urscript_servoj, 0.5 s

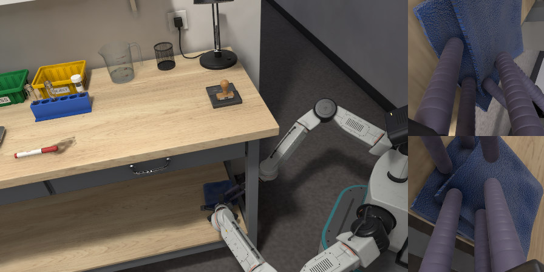R joints 111 8 51 92 23 26 2, 713 175 277, 61 57 -55, 40 38 83, 30. L joints 61 63 115 95 -58 -47 -118, 723 234 274, 49 -67 -56, 33 -45 83, 43. Torso joints 48. Camera 97 1112 1605, 48 -61 -64, -83 -56 -9
servoj([1.9391, 0.1357, 0.8982, 1.6122, 0.4023, 0.4456, 0.0430]) # right
rq_move(189) # right
servoj([1.0587, 1.1009, 2.0061, 1.6539, -1.0114, -0.8225, -2.0675]) # left
rq_move(161) # left
set_torso([0.048])

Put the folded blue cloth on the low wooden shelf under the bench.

servoj([1.9431, 0.1496, 0.9005, 1.6485, 0.3875, 0.4662, 0.0457]) # right
rq_move(188) # right
servoj([1.0588, 1.0977, 2.0041, 1.6506, -1.0089, -0.8274, -2.0659]) # left
rq_move(160) # left
